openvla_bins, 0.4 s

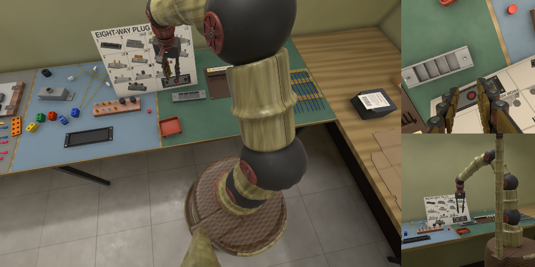R -124 -264 785, -1 36 93, -99 -16 5, 28. Base. Camera 736, 0 -42 -91

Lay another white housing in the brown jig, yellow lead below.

130 127 128 128 128 128 53 134 149 128
